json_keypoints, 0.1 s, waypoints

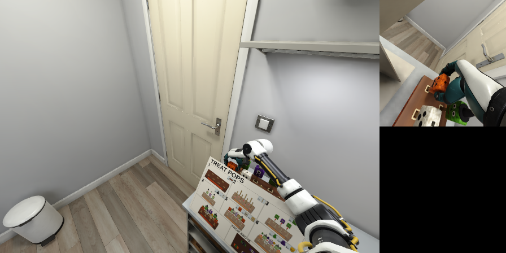R 475 -474 139, 0 0 -100, 92 39 0, 44, tips 15 16 124, 24 75 125, 6 75 125, -10 43 56, -22 42 51. Base. Head -23 33. Camera 73 -42 759, 77 -33 -55, -40 -92 0
{"arm": {"points": [474.4, -474.5, 258.9, 445.5, -486.7, 138.8, 504.2, -462.1, 139.0], "thumb": [15.1, 16.4, 124.1], "index": [23.7, 75.1, 125.2], "middle": [5.9, 75.0, 125.5], "ring": [-10.0, 43.1, 56.2], "little": [-21.8, 41.9, 50.7]}, "base": [0.0, 0.0, 0.000], "head": [-0.409, 0.574]}

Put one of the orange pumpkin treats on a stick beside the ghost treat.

{"arm": {"points": [475.1, -474.7, 258.9, 444.2, -487.1, 139.0, 505.2, -461.6, 138.8], "thumb": [15.1, 14.2, 124.1], "index": [23.7, 77.2, 125.1], "middle": [6.0, 77.1, 125.5], "ring": [-10.1, 43.0, 56.0], "little": [-21.4, 41.9, 50.6]}}
